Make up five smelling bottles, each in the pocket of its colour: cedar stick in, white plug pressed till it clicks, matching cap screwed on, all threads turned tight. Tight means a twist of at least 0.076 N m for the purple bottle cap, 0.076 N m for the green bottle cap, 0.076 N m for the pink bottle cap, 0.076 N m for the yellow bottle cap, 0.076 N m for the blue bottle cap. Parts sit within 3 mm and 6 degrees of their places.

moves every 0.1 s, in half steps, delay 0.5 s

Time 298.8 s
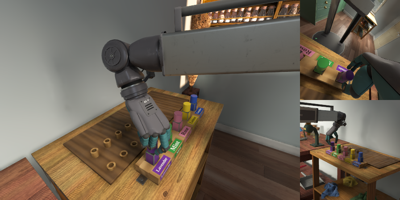C527 R502567321488599510575516436041t515519622i524576623m506576623r492532578l482532570e509511324

R500500500500506500500t500504500i500496500m500494499
R502500499500510500500m500495500
R503500500500510500500t500504500m500496500
R501500502500508500500t500504500i500497500m500496500
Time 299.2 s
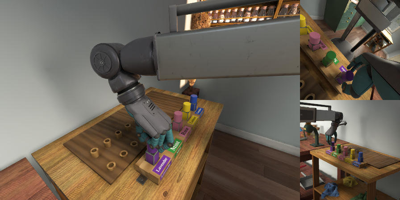C527 R502567321486599506591515461041t515519622i524576623m506576623r492532578l482532570e507511320

R500500503500506500500i500497500m500496500
R500500503500506500500t500503500i500497500m500496500
R500500503500514500500t500504500i500497500m500496500
R498500501500528500500i500497500m500496500
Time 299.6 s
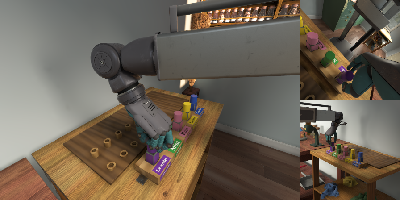C527 R502567320487599507589515456034t515523622i524572623m506571623r492532578l482532570e507511320

R498500501500564500500t500499500i500497500m500501500
R498500501498598501500i500497500m500501500
R498500501498614501500t500503499i500501500m500499499
R498500501500616500500t501509498i499500500m500495499r500499498l501500499
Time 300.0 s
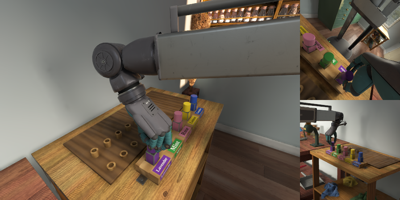C527 R502567320487599508586515451027t515526622i524569623m506566623r492532578l482532570e507511321

R497500502500618500500t501513497i499497499m500493498r500499496l501499496
R497500502501618502500t501513497i499494499m500493498l502499496
R498500504501618502500r500499496l502499496
R498500504501618502500r500499496l502500496
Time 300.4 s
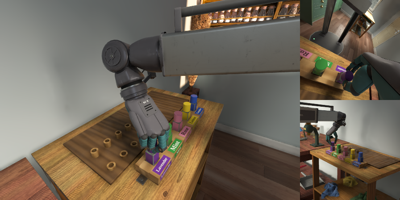C527 R502567320492599513557516419027t515525622i524567623m506566623r492532578l482532570e511511327

R498500504501618502500r500499496l501499496
R501500504501616502500r500499496l501499496
R502502506501616502500r500499496l500499496
R502502506501616502500r500499496
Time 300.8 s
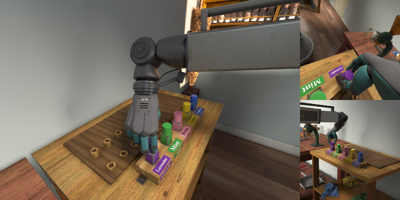C527 R502568320507599515463516408023t515528622i524567623m506565623r492531575l483532566e530511331

R501500504503616500500r500499496l500500498
R502502503503616500500t501511497r500499496l500501498
R504502505503618500500
R504500505502618499500
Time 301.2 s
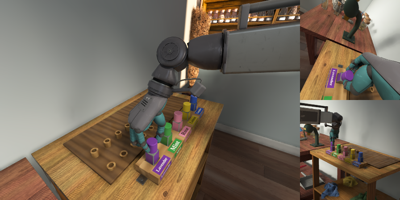C527 R501567320515599506410516460023t515528622i524567623m506565623r492530571l484531562e541511324

R504500505503616498500r500501497
R504500505503616498500
R504500502502618499500
R503500500502618499500
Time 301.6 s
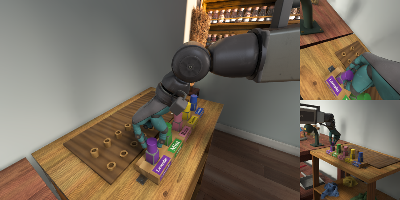C527 R502568321512599491416515553023t515528622i524567623m506565623r492528566l483531558e544511307

R503500500500618497500
R503500500499616496500
R502500499499616496500
R502500499500616497500
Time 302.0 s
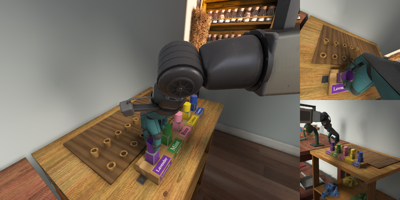C527 R502568321500599484487516598023t515528622i524567623m506565623r492529564l483531557e532511299

R502500499500618497500
R500500500498608497500
R498500501498566497500
R500500500499524498500
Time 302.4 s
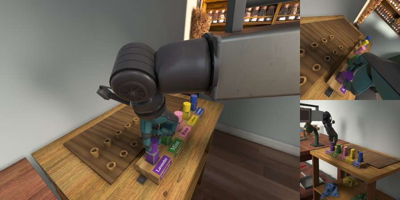C527 R502568321488599489567516572023t515528622i524567623m506565623r492529564l483531557e515511302

R501500502
hold
Rt500508497i500497499m500495498
Rt500503500i500499500m500498500r500500499
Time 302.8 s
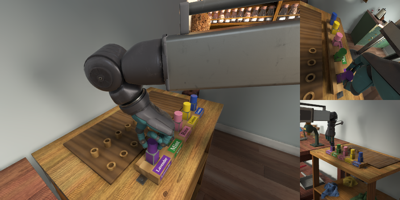C527 R502568321484599501599516502023t515528622i524567623m506565623r492529564l483531557e507512312

Rt500499500i500501500m500501500r500500501
R500500503500498500500r499500500
Ri500501500m500501500r500500499
R501500502498496501500t500499500i500501500m500501500r500500499
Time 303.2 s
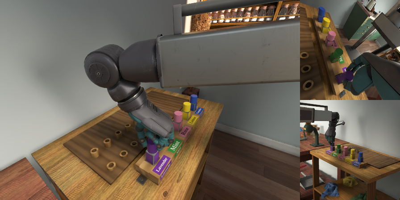C527 R502568320485599501599515497023t515527622i524567623m506565623r492529564l483531557e507512313

R501500502498488501500t500497500i500503500m500503500
R501500504500452500500t500493500i500507500m500508500r500500503l500500503
R500500507500416500500i500507500m500509500r500499505l500500504
R501498504500400500500t500496500r499501509l500500509
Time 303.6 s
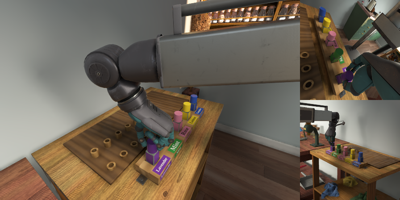C527 R502568320485599501599515498027t515526622i524568623m506566623r492529565l483531557e507512313

R501498504500396500500l500500505
R499498506501394502500l500501508
R499498506501394502500r500501503l500501506
R498498504501394502500r500501503
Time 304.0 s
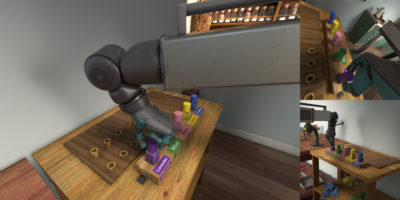C527 R502568321485599495594516531038t515520622i524574623m507573623r493528567l483531559e509512308

R497498502501402502500r500501502
R498500501501440502500r499501501l500501502
R501500502500478500500
hold
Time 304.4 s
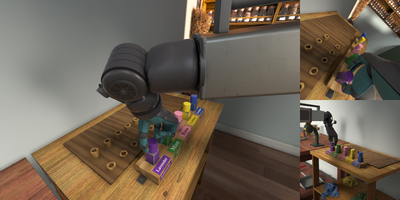C527 R502568321493599486544516588042t515519622i524576623m507576623r492530575l482531567e522511300

hold
R500500503500506503500t500502500i500499500m500498500
R500502503500512503500t500505500i500496500m500495500
R502502503500510500500t500505500m500495500
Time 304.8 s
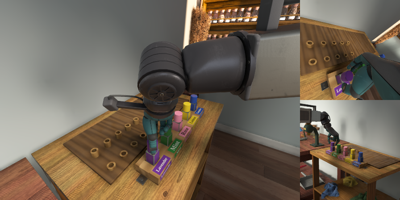C527 R502568321499599485500515599042t515519622i524576623m507576623r491531578l482532570e531511299

R501500502500508500500t500505500i500496500m500495500
R500500503500506500500t500504500i500496500m500495500
R500500503500506500500t500504500i500496500m500495500
R501500502500514500500t500505500i500496500m500495500
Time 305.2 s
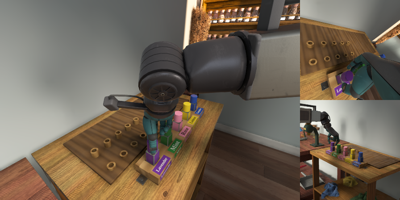C527 R502568321498599485503515599039t515520622i524575623m506574623r491531578l482532570e531511299

R501500502499522498500t500505500i500496500m500495500
R500500503499526498500t500500499i500495500m500499500
R500500503500528500500t501505499i499499500m500498499
R501500502500530500500t501513496i499497499m500495498r500499497l501500498
